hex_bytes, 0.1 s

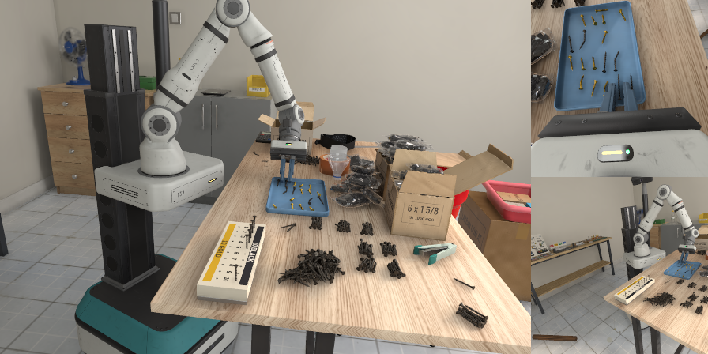R 78 392 1117, -7 71 -70, -99 0 11, 12. Base. Camera 412, 1 33 94, 100 -4 0

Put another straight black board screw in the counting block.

800800800800800800FF0800800800
